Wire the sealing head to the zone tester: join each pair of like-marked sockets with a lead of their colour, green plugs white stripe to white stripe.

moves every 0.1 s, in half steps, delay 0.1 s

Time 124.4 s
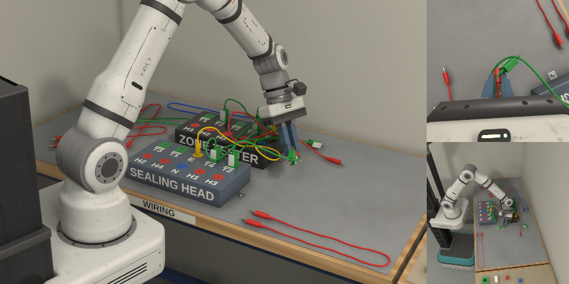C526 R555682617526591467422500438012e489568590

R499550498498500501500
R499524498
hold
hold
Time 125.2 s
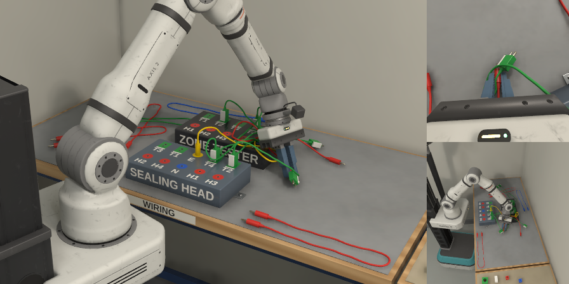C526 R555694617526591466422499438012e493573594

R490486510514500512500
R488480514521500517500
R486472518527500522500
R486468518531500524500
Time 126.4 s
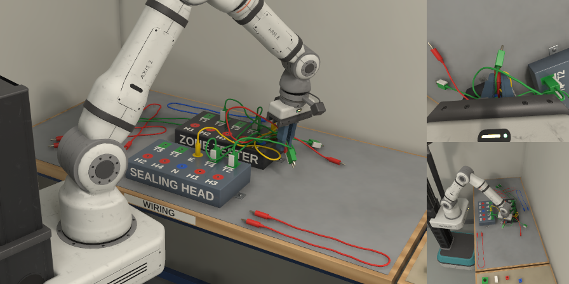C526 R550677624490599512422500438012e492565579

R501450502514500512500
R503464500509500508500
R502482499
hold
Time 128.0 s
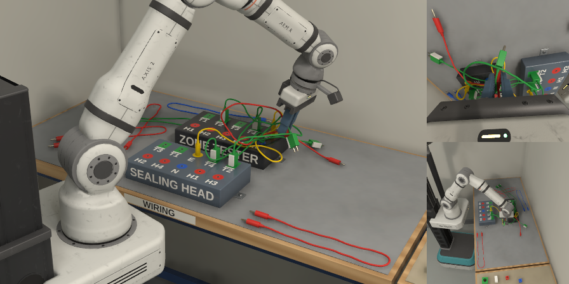C526 R550668625474595515446498416012e494566577

R497498502502460503500
R497498502501462504500
R497500502501462504500
R495500504502462503500
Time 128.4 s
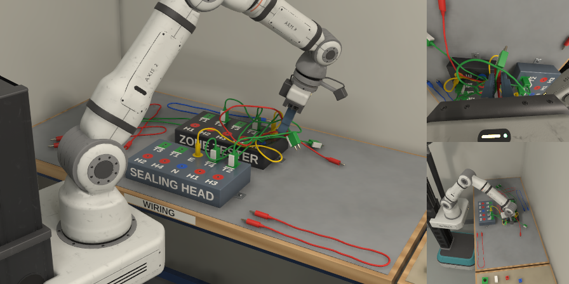C526 R549667626468594507472498404012e497568580

R497498502502460503500
R497498502501462504500
R500500503501466504500
R498500501501470504500
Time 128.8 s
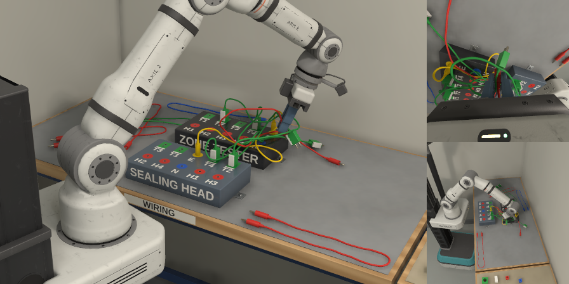C526 R548667626464593499499498400012e499571583

R498498501502472503500
R498494501501472502500
R499482506500474503500
R497468510499478506500
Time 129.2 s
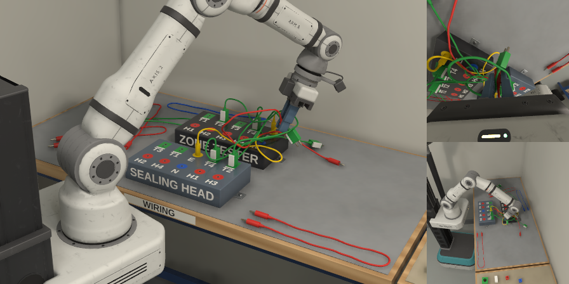C526 R548667627463593492520500402012e500572585

R499450508499482506500
R499438506498488504500
R500444503500494503500
R500460500
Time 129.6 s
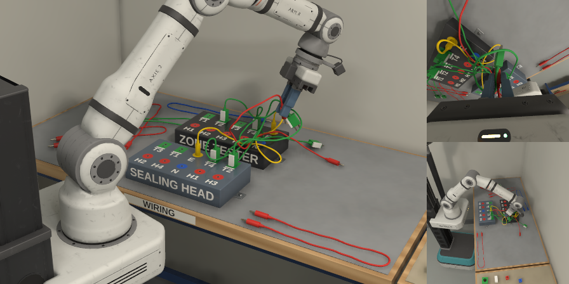C526 R548656628462591487531499405012e499572587

R502480499
hold
hold
hold
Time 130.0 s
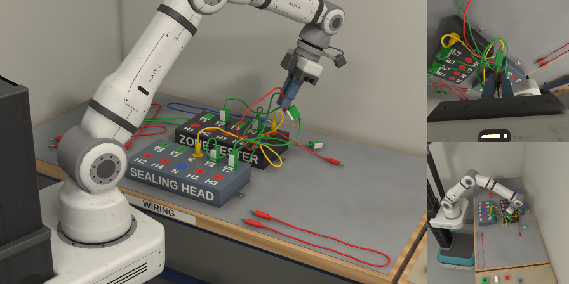C526 R548652628461591487532500405012e498571586

hold
hold
hold
hold
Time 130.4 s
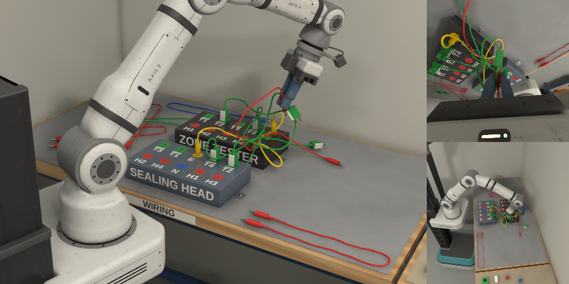C526 R548652628461591487532500405012e498572586

hold
hold
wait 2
R508496494500504497500
R520494487501510492500
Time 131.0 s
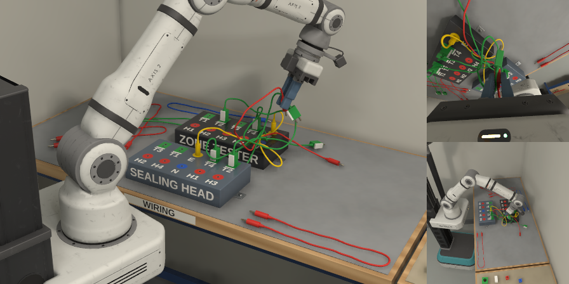C526 R548652628461591487531500405012e498572586

R536492475503518485500
R548490468504524479500
R556490462504528476500
R561492461503530475500
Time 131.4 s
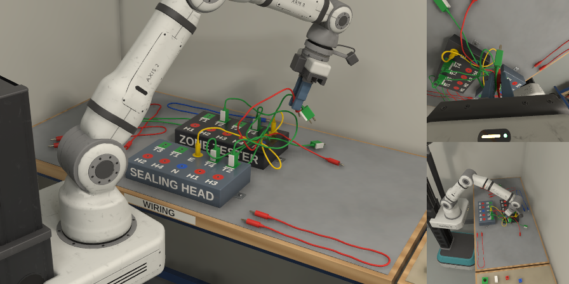C526 R556651623471596494518499402012e497569582

R561500458502530473500
R560506456501528472500
R557512456498528471500
R557514459498528471500
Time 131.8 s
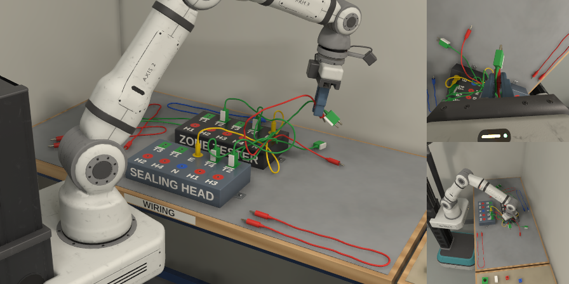C526 R569651614489599500496499400012e496566575

R554524458497526470500
R553532457494526469500
R549540459492524470500
R546542465492522473500
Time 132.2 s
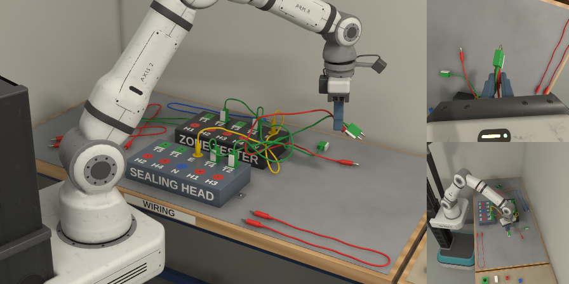C526 R580657605510599497476499403012e495565572

R534536472494518479500
R521522481497512487500
R511510491500506493500
hold
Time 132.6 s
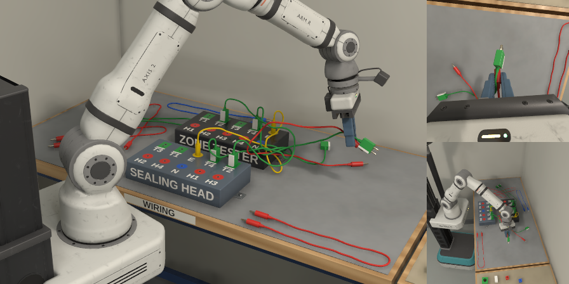C526 R587663600522597492465500406012e497566572

hold
hold
R504508495498502497500
R513522490495504491500
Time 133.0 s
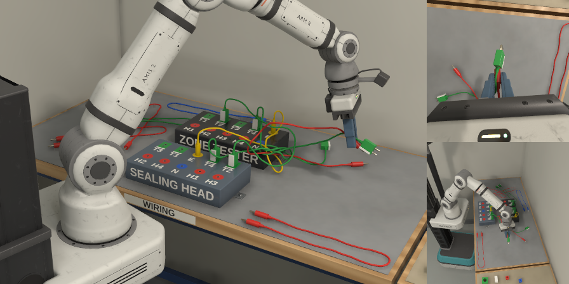C526 R587664600523597491465500406012e497566572

R525542480493506485500
R536558475491510479500
R538570471489512476500
R536572475489510476500
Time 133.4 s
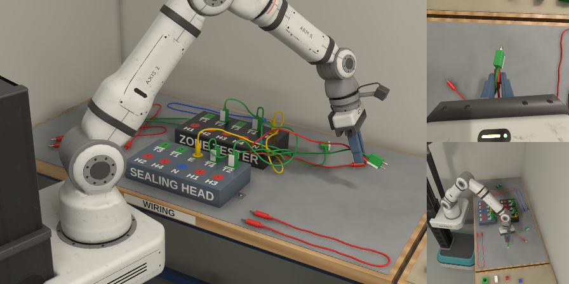C526 R593674595533593484459499409012e500569573

R525570480493506485500
R517566487
R510556490
R505542496
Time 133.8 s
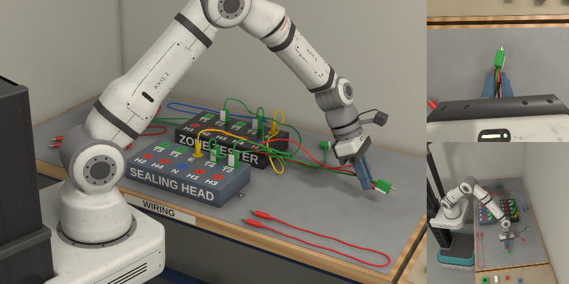C526 R598688592540589479456499410012e508575576

R502526499
R500516500500500500514
hold
hold
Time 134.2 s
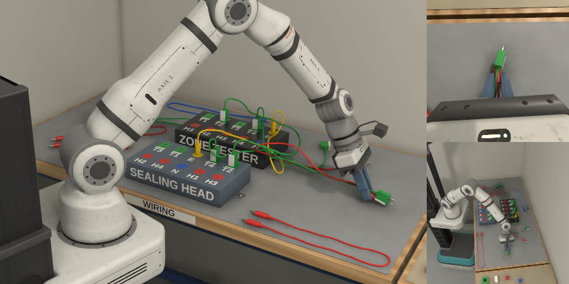C526 R598694591541589479456499410013e511579577

hold
hold
hold
hold
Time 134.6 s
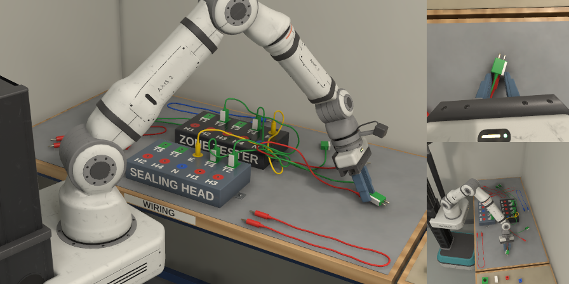C526 R598693591541589479456499410026e511579577

R499492498
R502484499
R503474498
R506468498500500497500
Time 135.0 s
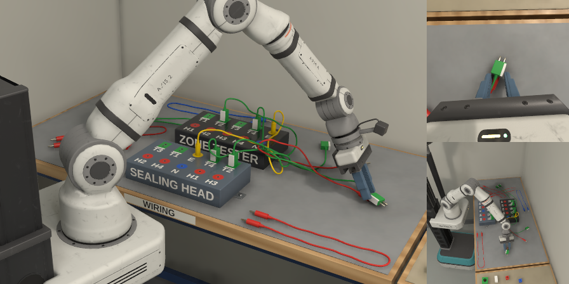C526 R598691591540589479455499410026e511578577

R508472497495500491500
R509480495493500485500
R512484496491500482500
R512482493490500480500
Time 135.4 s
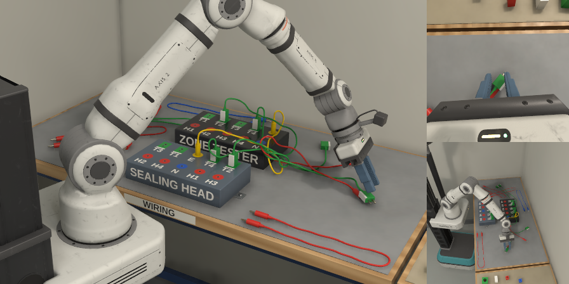C526 R600686590547585477455500410026e508576577

R514480492489500479500
R515480491489500479510
R514484495491500482500
R509488498495500486500
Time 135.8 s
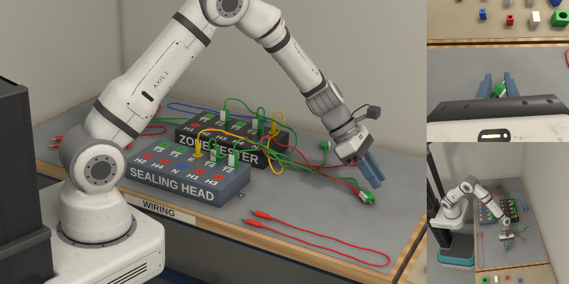C526 R603682589559575470455499411026e507575578

R504494499497500492500
hold
hold
hold
hold
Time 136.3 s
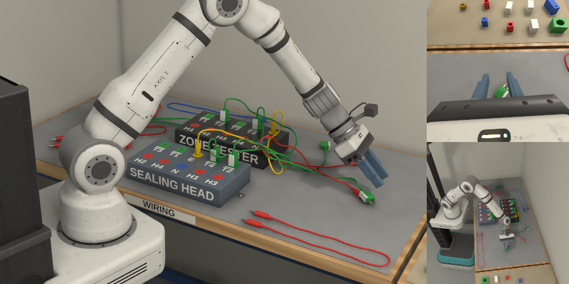C526 R604681589562572469455500411036e507575579

hold
R497502502500500500497
R495504506500504500500
R493504508498512497500
R493502508495520496500
R493502508495524496500
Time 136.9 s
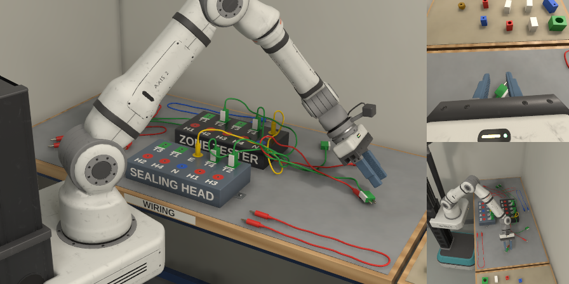C526 R603682590562571466452499412033e507576580

R492504509494526495500
R490506510494530495500
R488506514492534493500
R487506515492536493500
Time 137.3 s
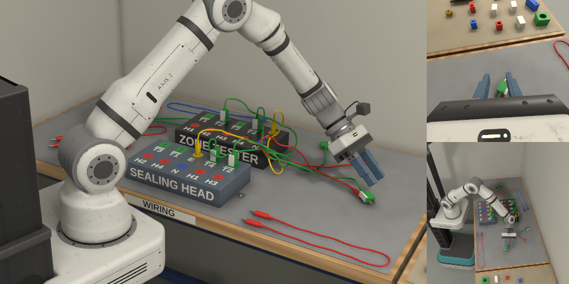C526 R601683591556567452436498423033e509581586

R485508517492534493500
R483508518492534493500
R485508519491536492500
R485508519491536492500
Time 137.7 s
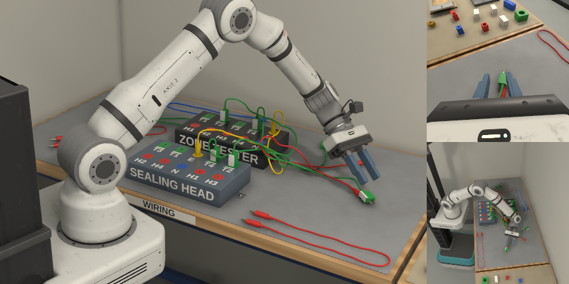C526 R598684595544562435419498442033e513589594

R483508518492534493500
R487504513495528494500
R492502509496520495500
R495502504
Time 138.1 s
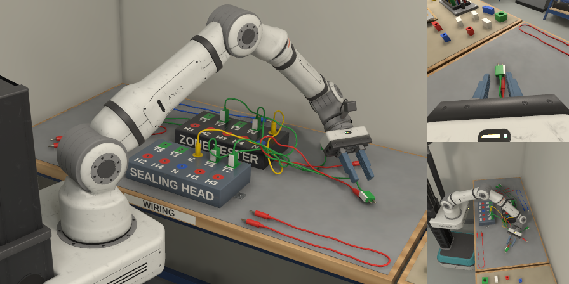C526 R595686599530557423407500463033e516599600

hold
R498498501500500500500
R500498500
R500502497
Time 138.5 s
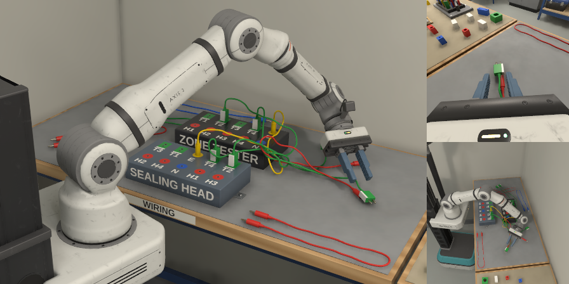C526 R595686599527556421405500467033e517601601

R504510479
R509518463501496502500
R513524457
R510526464
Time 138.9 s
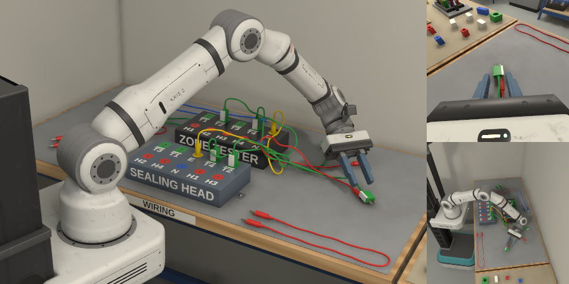C526 R595688596528556422406500466033e518600600

R506526478
R504520489
R502514496
R502510499
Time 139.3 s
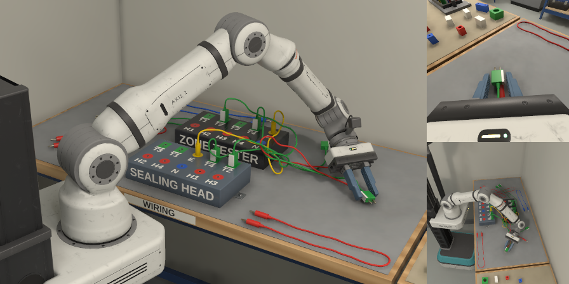C526 R597693590528556422406500466033e520602598

hold
hold
R499506498500500500468
hold
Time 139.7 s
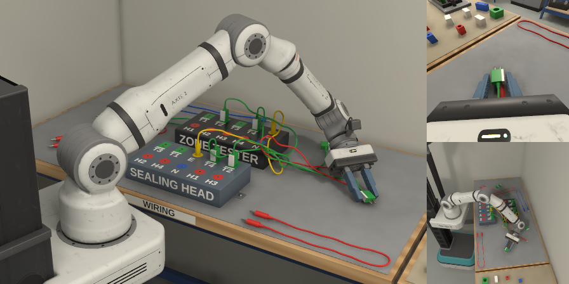C526 R597694590528556422406500466032e520603598

hold
hold
hold
hold
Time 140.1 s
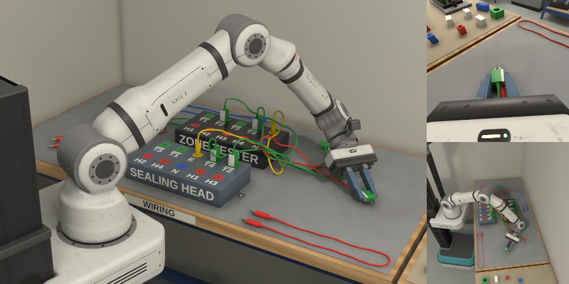C526 R597694590529556422406501466024e520603598

R496490498
R491472502
R476450508508498507500
R453438518514494512500
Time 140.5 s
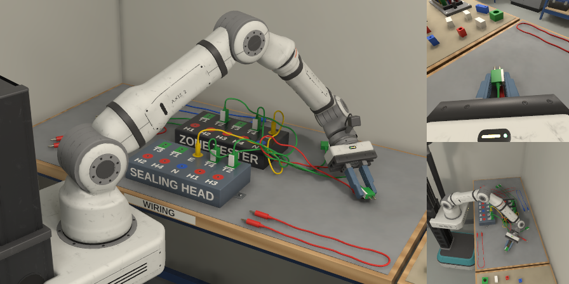C526 R596691591528556422406500466024e519601597

R430436527522492519500
R412444533526490523500
R404448539530488525500
R401448539530488525500
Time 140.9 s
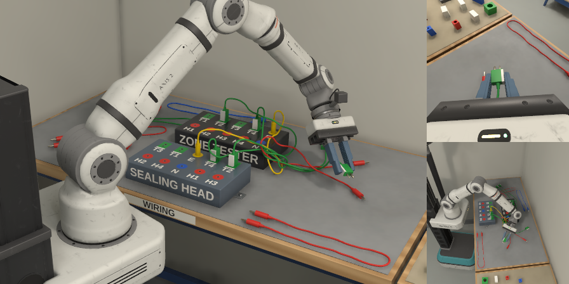C526 R581678597525571435409493458024e508583593

R401448539530488525500
R401448539530488525500
R399448540531488527500
R398448541529488528500
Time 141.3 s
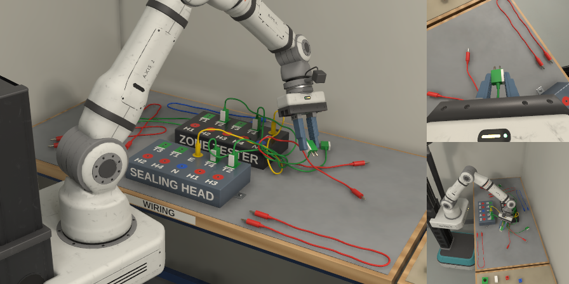C526 R560668605517587454415488448024e491567586

R399446540528488526500
R399448540530488525500
R397454539531488527500
R397464539531488527500
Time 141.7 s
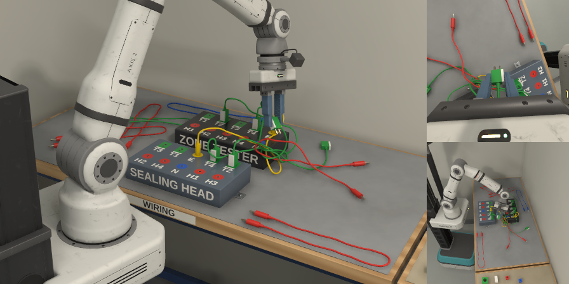C526 R539657613504597474423486438024e477558576

R398478541529488528500
R398488541529488528500
R398494541531488527500
R397494539531488527500
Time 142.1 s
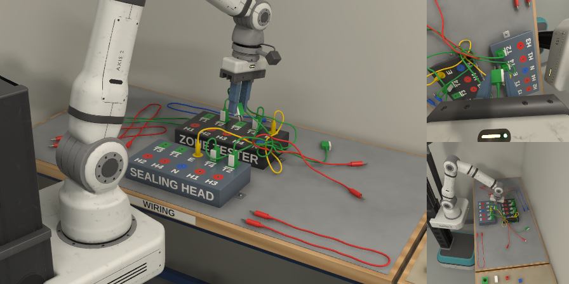C526 R518653622487599495432487428024e466553569

R395494541530488525500
R395496541530488525500
R397500539531488527500
R400508537531488527500
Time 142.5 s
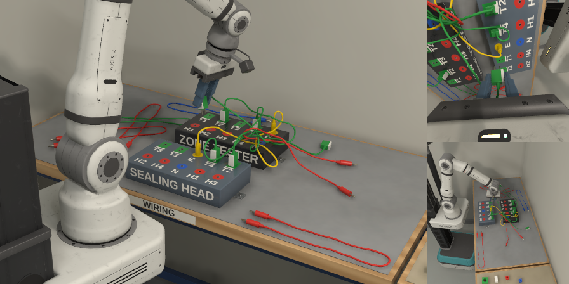C526 R496652630470594513440492420024e459551564

R410528534528488524500
R422552530523490520500
R446574519515494513500
R470586510509496508500
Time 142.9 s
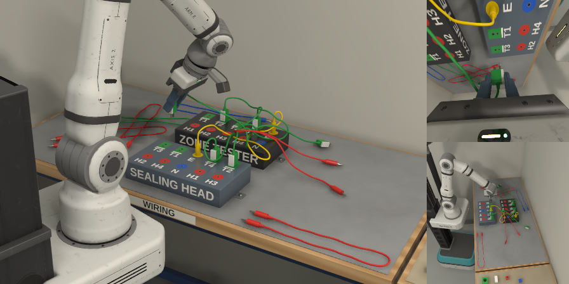C526 R479660637454585527448499415024e459551565

R488574504
R497550500
R499524498
hold
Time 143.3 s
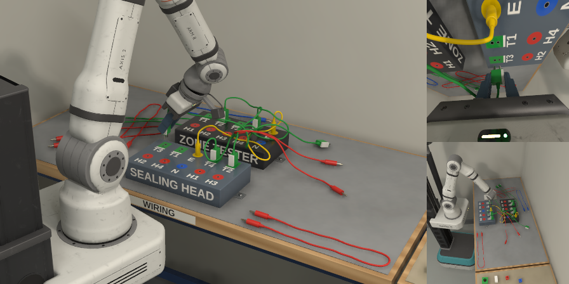C526 R476673637452583528449500414024e466554574

hold
hold
R499508498
R499518498
R498518501
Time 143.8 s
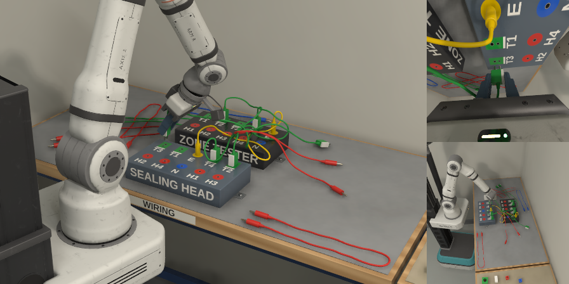C526 R476674637452583529449500414024e466554575

R500512500
R499510498
R500510500
R500510500
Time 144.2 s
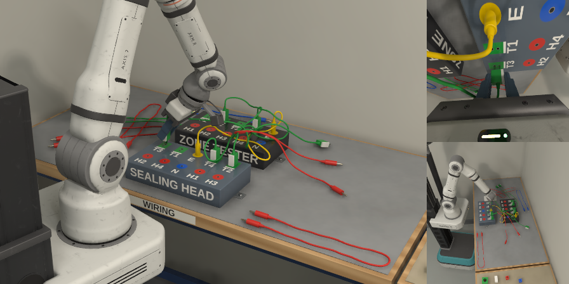C526 R476677637452583528449500414024e468555577

R500508500
hold
hold
R500512500
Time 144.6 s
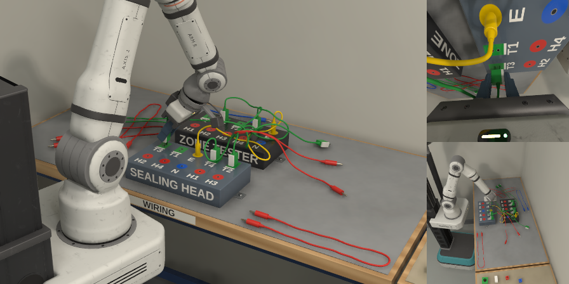C526 R476678637452583529449500414024e469556578

R500516500
hold
hold
hold
R498504501
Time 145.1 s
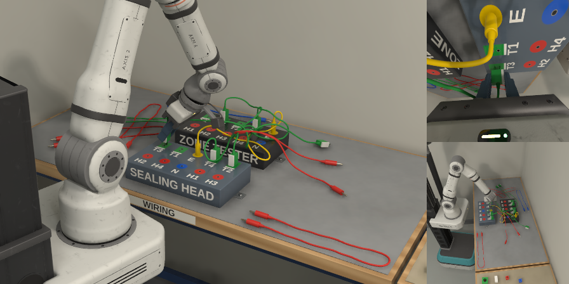C526 R476678637451582529449500414024e469556578

R498496501498502497500
R496494501
R493494500
R494498502
